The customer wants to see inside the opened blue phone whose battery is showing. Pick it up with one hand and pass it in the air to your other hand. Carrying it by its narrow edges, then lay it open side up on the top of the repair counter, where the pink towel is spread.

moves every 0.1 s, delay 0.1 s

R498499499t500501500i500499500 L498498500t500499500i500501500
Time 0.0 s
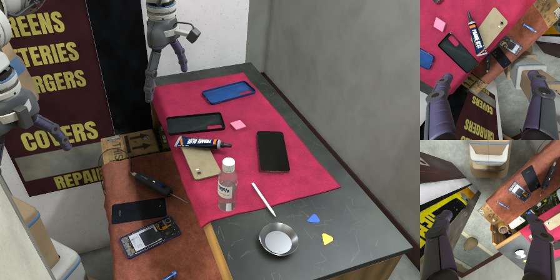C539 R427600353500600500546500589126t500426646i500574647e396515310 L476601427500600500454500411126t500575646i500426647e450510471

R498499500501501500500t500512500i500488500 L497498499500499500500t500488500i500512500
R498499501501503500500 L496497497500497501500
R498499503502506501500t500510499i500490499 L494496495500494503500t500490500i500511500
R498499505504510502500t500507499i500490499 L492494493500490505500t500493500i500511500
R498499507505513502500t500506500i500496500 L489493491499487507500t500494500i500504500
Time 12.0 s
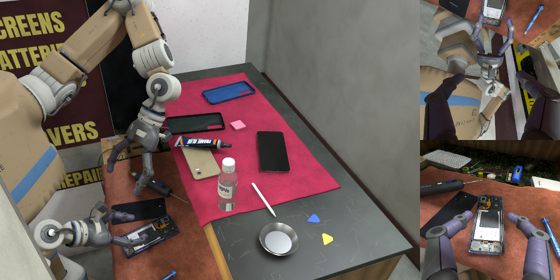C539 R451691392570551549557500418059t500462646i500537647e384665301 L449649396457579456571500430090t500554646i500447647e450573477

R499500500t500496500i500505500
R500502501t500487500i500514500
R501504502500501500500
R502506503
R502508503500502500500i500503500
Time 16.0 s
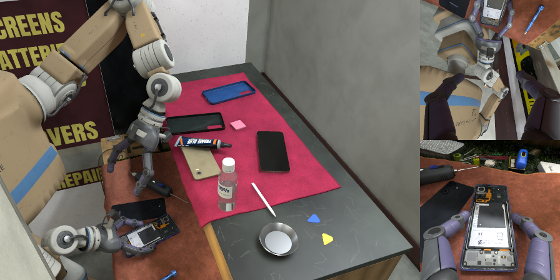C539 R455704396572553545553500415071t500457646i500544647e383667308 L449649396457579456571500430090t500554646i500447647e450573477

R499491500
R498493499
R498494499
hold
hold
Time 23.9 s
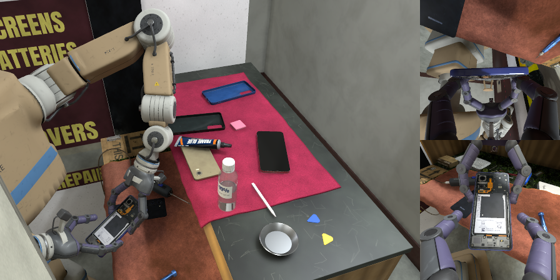C539 R433683383561547564572500431096t500444646i500556647e372669287 L443682392457579456571500430070t500544646i500458646e464587465

R487514488508500491500 L498483501500499500500
R492511491506500493500 L499475501500498500500
R495506495504500496500 L500469502500495500500
L501463504500493500500
L503459506500491500500
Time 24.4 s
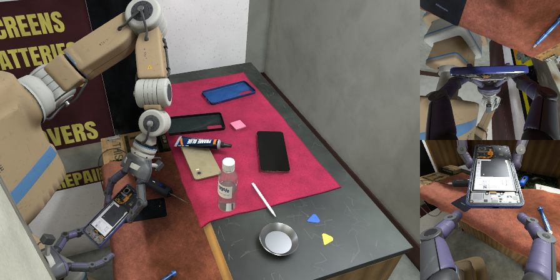C539 R428689378565533568572500431096t500444646i500556647e352675283 L443670393460579454576500435070t500544646i500458646e459582471

L506456509500489500500
L509457512500488501500
L513458515500488501500
L517461519500487500500
L522466523500487500500
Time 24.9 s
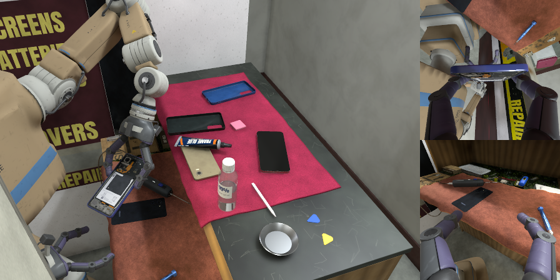C539 R428689378565533568572500431096t500444646i500556647e351675283 L449648400471579446588500452070t500544646i500458646e445579487

L526471526500487500500
L530476528501486500500
L532482530501486500500
L533487531501487500500e494509509
L534490532501486500500e496507506
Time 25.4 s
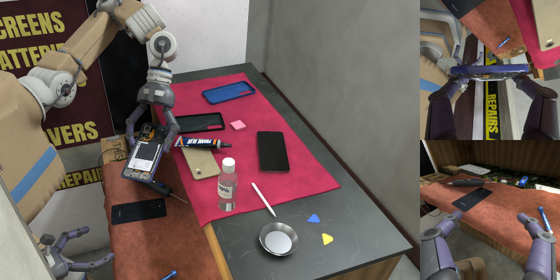C539 R428689378565533568572500431096t500444646i500556647e351675283 L465636414485578440597500476070t500544646i500458646e435584498

L535493533501486500500e495501504
L535496533501486500500
L535497534501486500500
L536498534501486499500
L536500534501485499500
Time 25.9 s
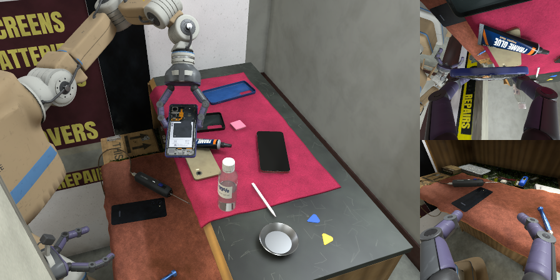C539 R428689378565533568572500431096t500444646i500556647e351675282 L484633432500578438600501501070t500544646i500458646e433586501

L535501533501485499500
L536501533501485499500
L536502534501486500500
L535503533501486500500
L536503533501486499500
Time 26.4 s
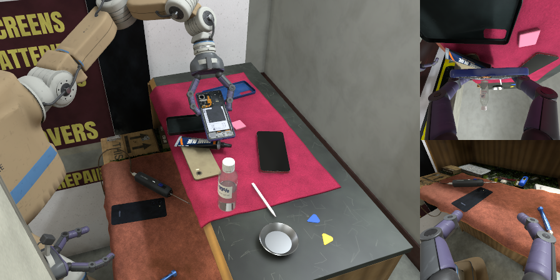C539 R428689378565533568572500431096t500444646i500556647e351675282 L504635450515578440596502527070t500544646i500458646e435583498

L536504533501486499500
L535505532502487499500
L533506530502489499500
L531506528501492499500
L528508525501495499500
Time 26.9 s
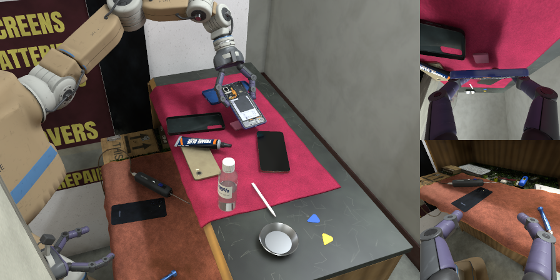C539 R428689378565533568572500431096t500444646i500556647e351675282 L523638466528579445588501547070t500544646i500458646e443582492

L524508522501496499500
L518507517
L512506512
L507504507
L503501503
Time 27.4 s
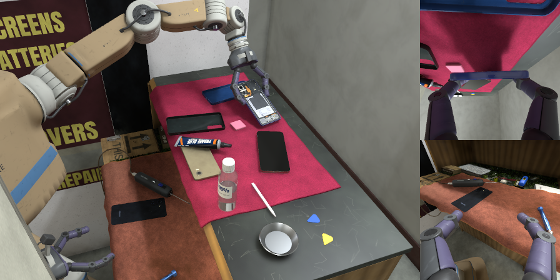C539 R428689378565533568572500431096t500444646i500556647e351675282 L534643476530579447586501551070t500544646i500458646e454588483

L500499501
hold
L497498499500500499500
L497498499
hold
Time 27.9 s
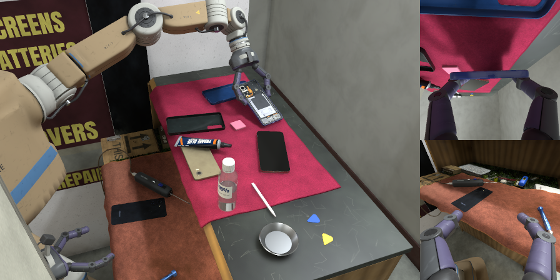C539 R428689378565533568572500431096t500444646i500556647e351675282 L535644476531579447586500551070t500544646i500458646e455590483

hold
hold
L497497499
hold
hold
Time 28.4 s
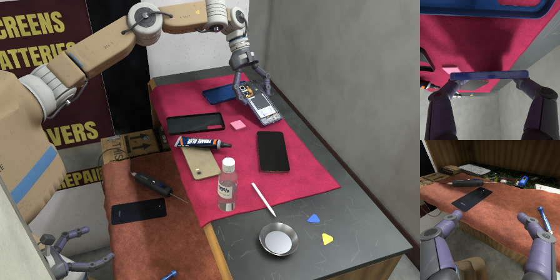C539 R428689378565533568572500431096t500444646i500556647e351675282 L535643476531579447586500551070t500544646i500458646e455589483

hold
L497499498
L497500498
L497503498
L497506498
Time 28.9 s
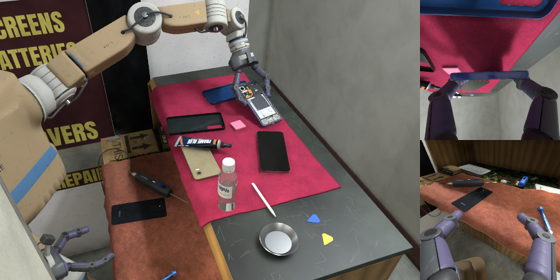C539 R428689378565533568572500431096t500444646i500556647e351675282 L535644476531579447586500551070t500544646i500458646e455589483

L497508498
L497508498
L497508499
L497508499
L498507499
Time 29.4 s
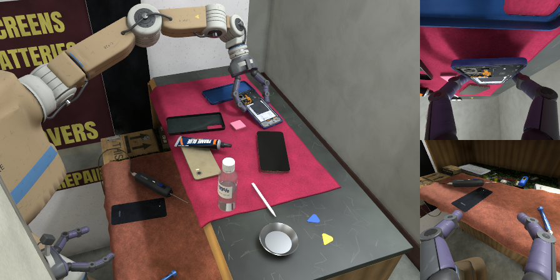C539 R428689378565533568572500431096t500444646i500556647e351675282 L535650475531579447586500551070t500544646i500458646e454591485

L498505499
L498502499
L497501499
Li500528495
Lt500482498
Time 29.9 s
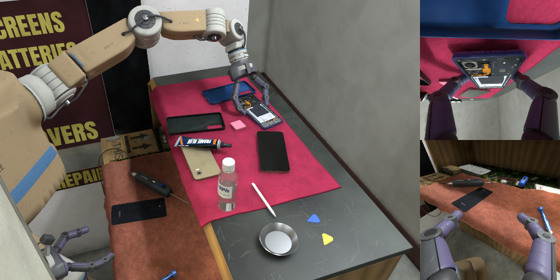C539 R428689378565533568572500431096t500444646i500556647e351675282 L535652475531579447586500551070t500545646i500458646e454593486

L498500500i500527495
hold
hold
Lt500487499i500520497
L498499500t500497500i500505500
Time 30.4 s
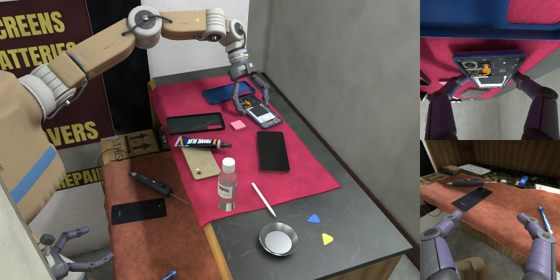C539 R428689378565533568572500431096t500444646i500556647e351675282 L535652475531579447586500551070t500545646i500458646e454593486

Lt500507500i500491500
Lt500508500i500489500
Lt500508500i500489500
Lt500506500i500490500
Lt500504500i500491500
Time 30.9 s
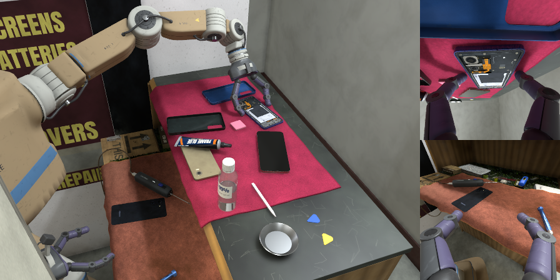C539 R428689378565533568572500431096t500444646i500556647e351675282 L535652475531579447586500551085t500552646i500451647e454593486

Lt500503500
Li500492499
L497499499
L497497499t500501500
L498494499t500498500i500499500
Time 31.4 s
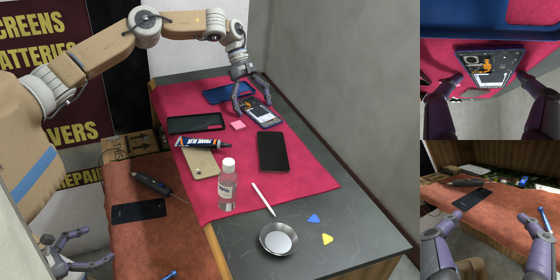C539 R428689378565533568572500431096t500444646i500556647e351675282 L534652475531579447586500551094t500555646i500444646e454593486

L497489499t500493500i500509501
L495483499t500491500i500513501
L490477500t500496501i500508501
L486473501t500506500i500496500
L479471501t500515500i500486500
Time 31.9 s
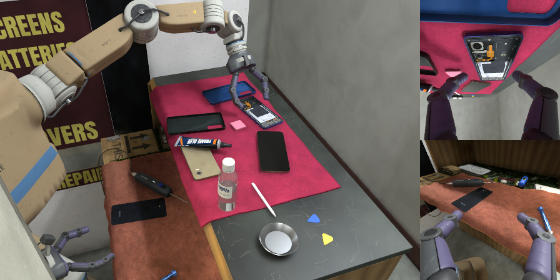C539 R428689378565533568572500431096t500444646i500556647e351675282 L532645476531579447586500551079t500548647i500453647e453589486

L472469499i500486499
L465470498
L462473497
L464477496i500499500e476491513
L469480496
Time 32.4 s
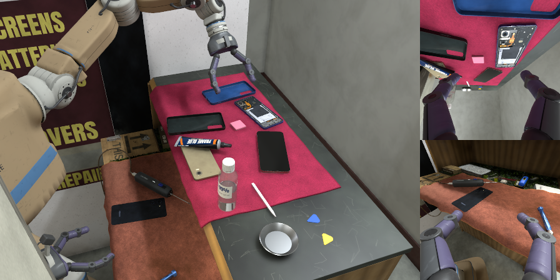C539 R428689378565533568572500431096t500444646i500556647e351675282 L517630476532578447586499551107t500562646i500438646e439579493

L477486497
L484491498
L491495498
hold
hold
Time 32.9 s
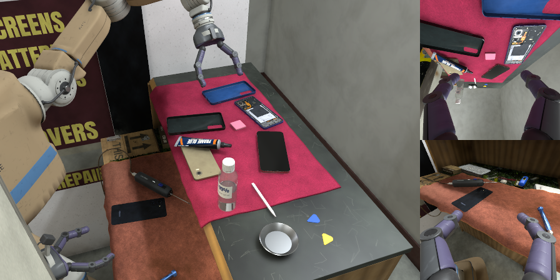C539 R428689378565533568572500431096t500444646i500556647e351675282 L508625475532579447586500551108t500562646i500438647e431578497

L498498499
hold
hold
hold
hold
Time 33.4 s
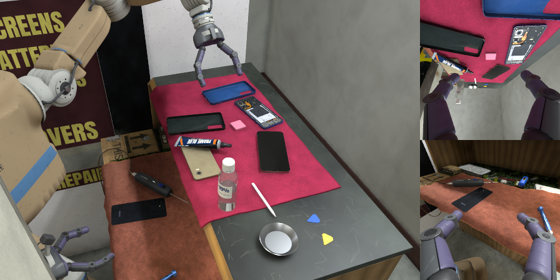C539 R428689378565533568572500431096t500444646i500556647e351675282 L508625475531579447586500551108t500562646i500438647e431577497

hold
hold
hold
hold
hold
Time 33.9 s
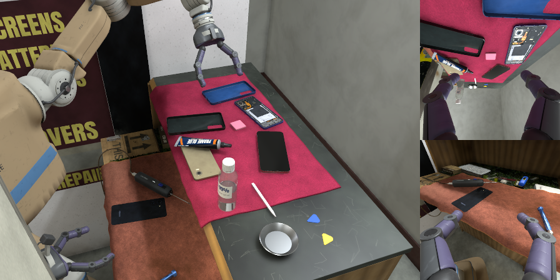C539 R428689378565533568572500431096t500444646i500556647e351675282 L508625475531579447586500551108t500562646i500438647e431577497

done
